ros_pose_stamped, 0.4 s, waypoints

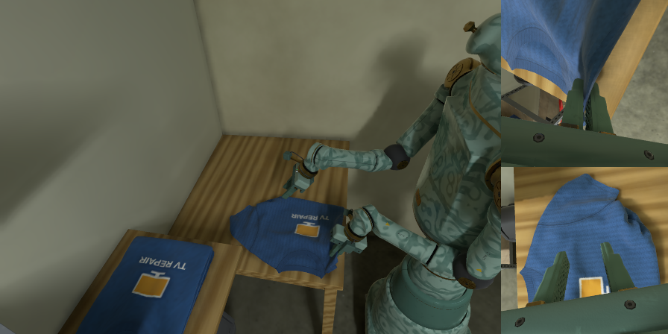R 569 -43 215, 58 4 -81, 8 -100 1, 39. L 381 95 63, 43 8 -90, -90 0 -43, 5. Base. Camera 391 760 1042, 27 -72 -64, -96 -25 -12
right_pose: {position: {x: 0.5689, y: -0.0428, z: 0.2149}, orientation: {x: -0.952, y: -0.040, z: -0.304, w: 0.009}}
right_gripper: {position: 0.0389}
left_pose: {position: {x: 0.3807, y: 0.0947, z: 0.0631}, orientation: {x: -0.697, y: 0.681, z: -0.126, w: 0.184}}
left_gripper: {position: 0.0051}
base: {forward: 0.0000, left: 0.0000, turn_left: 0.000}

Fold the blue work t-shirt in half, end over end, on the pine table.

right_pose: {position: {x: 0.5689, y: -0.0429, z: 0.2086}, orientation: {x: -0.952, y: -0.040, z: -0.304, w: 0.009}}
left_pose: {position: {x: 0.3805, y: 0.0948, z: 0.0632}, orientation: {x: -0.697, y: 0.681, z: -0.126, w: 0.183}}
left_gripper: {position: 0.0030}
base: {forward: 0.0002, left: 0.0001, turn_left: 0.000}
